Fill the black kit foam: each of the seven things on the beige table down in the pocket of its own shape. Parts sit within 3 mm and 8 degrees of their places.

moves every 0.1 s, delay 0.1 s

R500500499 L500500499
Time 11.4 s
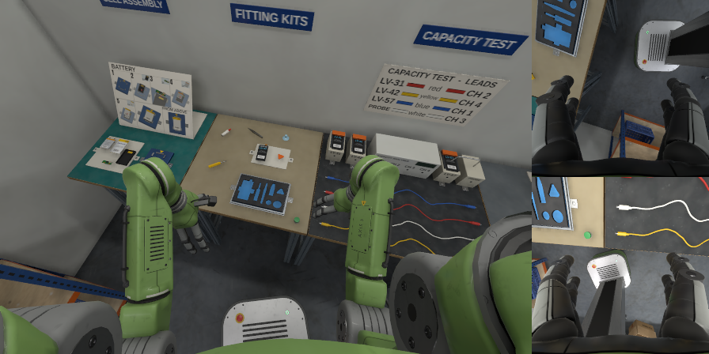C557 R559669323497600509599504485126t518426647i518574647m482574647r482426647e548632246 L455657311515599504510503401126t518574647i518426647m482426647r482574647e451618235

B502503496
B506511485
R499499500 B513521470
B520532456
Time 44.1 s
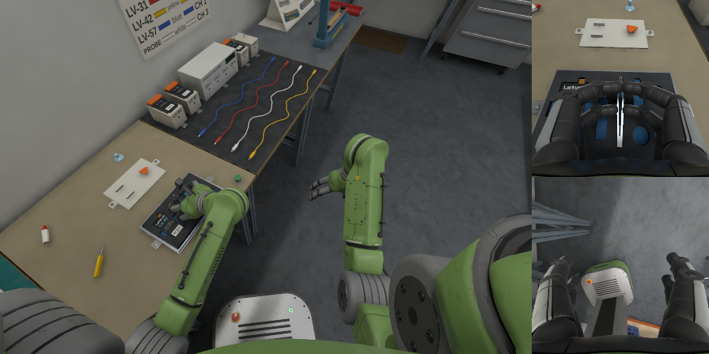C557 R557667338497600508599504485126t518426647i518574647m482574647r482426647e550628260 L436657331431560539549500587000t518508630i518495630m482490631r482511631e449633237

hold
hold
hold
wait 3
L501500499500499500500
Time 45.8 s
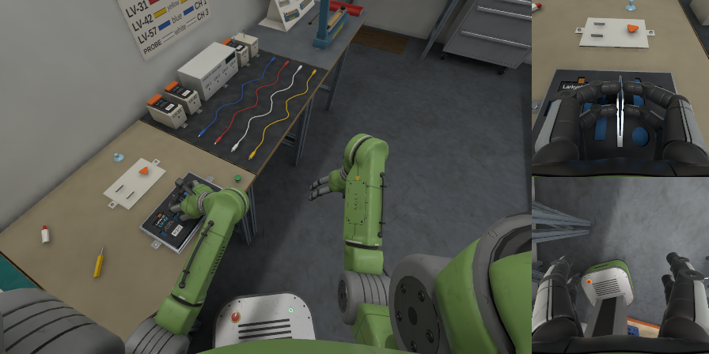C557 R557667338497600508599504485126t518426647i518574647m482574647r482426647e550628260 L436658331430560538548500588003t518511630i518492630m482489631r482512631e450633237

Lt500502500r500502500
Lm500499500
hold
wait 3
Re500499500 Le500507500
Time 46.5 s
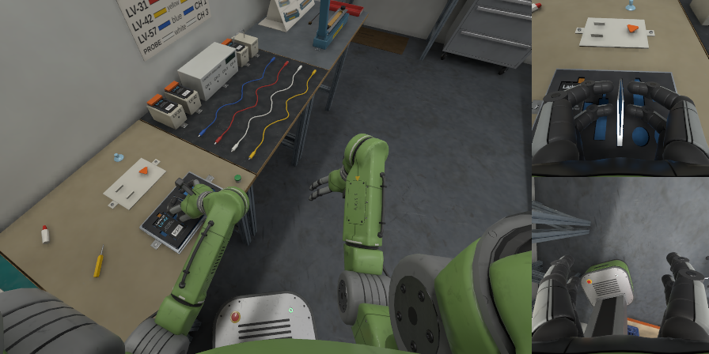C557 R557667338497600508599504485126t518426647i518574647m482574647r482426647e550628260 L436658331430560538548500588016t518516631i518484630m482484631r482516631e450633237

hold
hold
L500499499
Lt500501500i500499500m500499500r500501500
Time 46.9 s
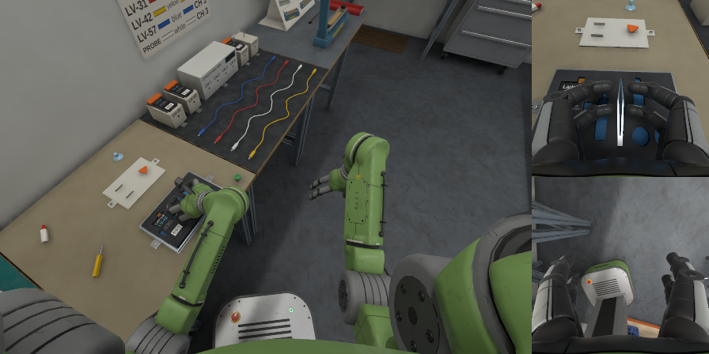C557 R557666338497600508599504485126t518426647i518574647m482574647r482426647e550627260 L436657331430560539548500588016t518516631i518484630m482484631r482516631e450634237

L500495499t500505500i500496500m500496500r500504500
L500488499
L498477500503502502500t500503500
L496468502507504506500r500502500
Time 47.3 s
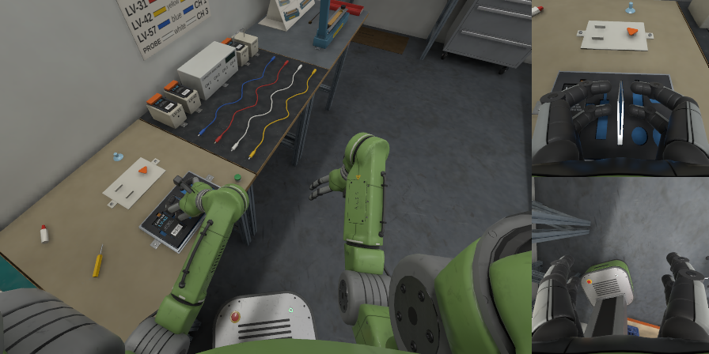C557 R557667338497600508599504485126t518426647i518574647m482574647r482426647e550627260 L436654331430560539548500587023t518520631i518481630m482481631r482519631e450633238

L488462506514507511500
L479459511522509516500
L470463515527510520500
L465469519530510522500
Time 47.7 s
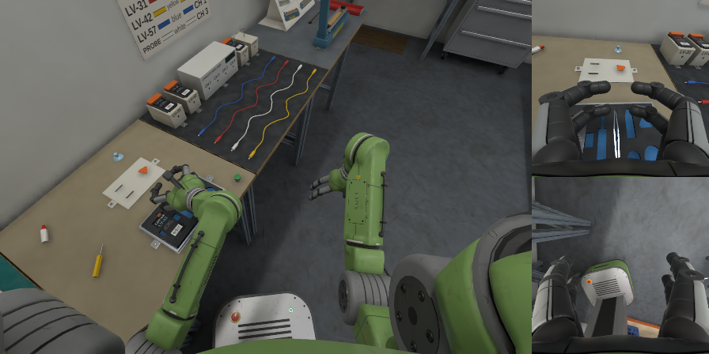C557 R557667338497600508599504485126t518426647i518574647m482574647r482426647e550627260 L430637335427536558558489581024t518520631i518480630m482480631r482521631e447634232

L461476523530511524500
L458482525528512526500
L460491525519514524500
L465498523508514519500
